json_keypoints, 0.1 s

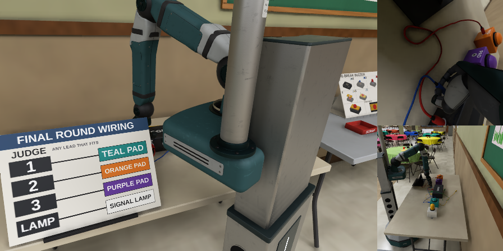R 470 34 29, 2 -52 -86, 48 76 -44, 2, tips 18 34 106, 19 57 107, 6 45 62. Base. Camera -287 526 583, 64 -65 -41, -70 -71 4
{"arm": {"points": [467.6, 96.4, 131.2, 465.0, 26.0, 33.5, 475.8, 42.9, 23.6], "thumb": [18.4, 33.7, 106.3], "index": [18.7, 57.2, 106.8], "middle": [6.5, 45.0, 62.1]}, "base": [0.0, 0.0, 0.000]}

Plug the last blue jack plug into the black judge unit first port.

{"arm": {"points": [469.6, 97.4, 131.7, 467.0, 26.9, 34.2, 476.4, 42.3, 24.8], "thumb": [19.4, 40.1, 104.3], "index": [20.7, 49.3, 101.3], "middle": [6.5, 44.2, 62.7]}}
